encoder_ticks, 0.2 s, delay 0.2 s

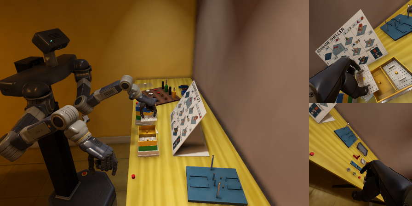R joints 70 87 -58 73 71 -81 -15, 546 -506 243, 3 -24 -97, 99 14 -1, 39, tips 15 9 124, 15 84 125, 6 43 74, -10 40 66, -22 39 60. L joints -59 77 56 73 -73 -81 12, 591 2 183, 0 0 -100, -96 -29 0, 33, tips 15 -14 125, 15 -79 125, 6 -45 63, -10 -42 56, -22 -41 51. Torso joints 563. Base. Camera 847 -990 795, -19 87 -46, 98 20 -2
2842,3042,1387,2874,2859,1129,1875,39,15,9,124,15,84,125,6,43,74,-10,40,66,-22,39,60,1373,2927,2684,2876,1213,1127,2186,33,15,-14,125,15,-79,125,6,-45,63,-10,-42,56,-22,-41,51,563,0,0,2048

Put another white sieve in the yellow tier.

2842,3043,1387,2874,2859,1129,1876,39,15,9,124,15,83,125,6,43,74,-10,40,66,-21,39,60,1342,2875,2704,2859,1233,1167,2240,18,15,-26,123,15,-67,125,6,-44,63,-10,-42,56,-21,-41,52,562,0,0,2048
